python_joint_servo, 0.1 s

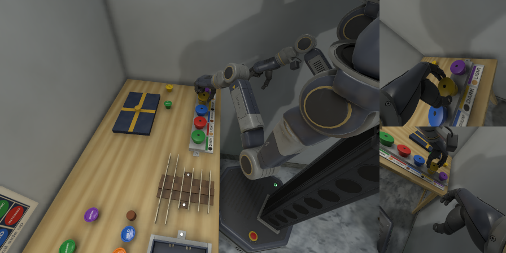R joints 14 -22 6 141 25 -87 -33, 300 -201 109, 2 1 -100, 94 34 2, 60, tips 15 9 125, 24 84 125, 6 84 125, -10 40 67, -22 39 60. L joints -28 13 -11 100 -19 -73 28, 469 -24 74, 14 -3 -99, -97 18 -14, 51, tips 15 -12 124, 24 -78 126, 6 -77 126, -10 -42 57, -21 -41 53. Torso joints 564. Base. Camera 162 528 595, 36 -53 -77, -80 -60 4
right.servo_j([0.239, -0.389, 0.110, 2.452, 0.443, -1.519, -0.579])
right.gripper.move(0.060)
right.move_thumb(0.015, 0.009, 0.125)
right.move_index(0.024, 0.084, 0.125)
right.move_middle(0.006, 0.084, 0.125)
right.move_ring(-0.010, 0.040, 0.067)
right.move_little(-0.022, 0.039, 0.060)
left.servo_j([-0.494, 0.234, -0.187, 1.742, -0.324, -1.274, 0.495])
left.gripper.move(0.051)
left.move_thumb(0.015, -0.012, 0.124)
left.move_index(0.024, -0.078, 0.126)
left.move_middle(0.006, -0.077, 0.126)
left.move_ring(-0.010, -0.042, 0.057)
left.move_little(-0.021, -0.041, 0.053)
torso.move(0.564)
base.move(0.000, 0.000, 0.000)

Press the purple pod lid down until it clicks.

right.servo_j([0.239, -0.387, 0.109, 2.451, 0.442, -1.519, -0.578])
right.move_index(0.024, 0.085, 0.125)
right.move_middle(0.006, 0.085, 0.125)
left.servo_j([-0.493, 0.207, -0.190, 1.729, -0.341, -1.222, 0.513])
left.gripper.move(0.036)
left.move_thumb(0.016, -0.019, 0.124)
left.move_index(0.024, -0.075, 0.125)
left.move_middle(0.006, -0.074, 0.125)
left.move_ring(-0.010, -0.042, 0.058)
left.move_little(-0.021, -0.040, 0.053)
base.move(0.000, 0.000, -0.001)
